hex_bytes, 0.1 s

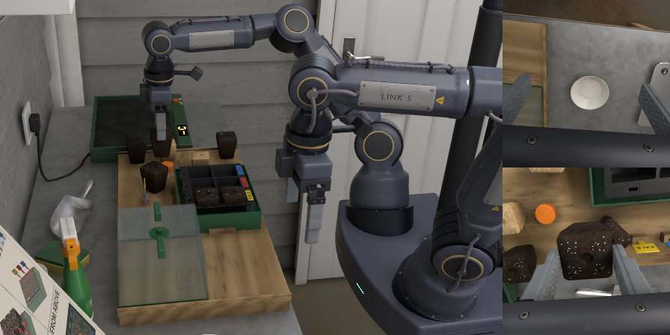R -194 637 1350, -1 100 1, 19 1 -98, 51. L 101 534 834, 0 100 0, 20 0 -98, 110. Camera 822, 2 48 88, 100 -4 0

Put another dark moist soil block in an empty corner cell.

8D88A97FF8008008009737FF800800800800800000
